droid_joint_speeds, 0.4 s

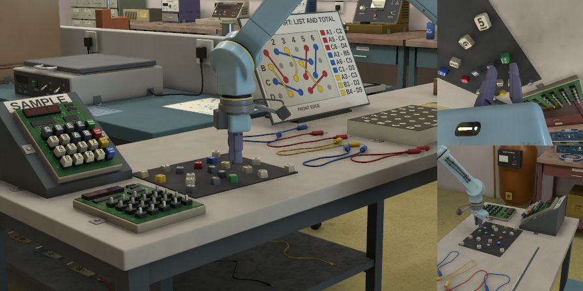R joints 45 43 -15 98 3 48 -52, 368 -442 916, 1 0 -100, 47 88 0, 23. Torso joints 542. Camera 1334 548 1259, -66 -71 -23, -73 68 -2

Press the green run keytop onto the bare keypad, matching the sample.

[0.00, 0.02, 0.00, -0.01, 0.00, 0.00, 0.00, 0.67, 0.000]
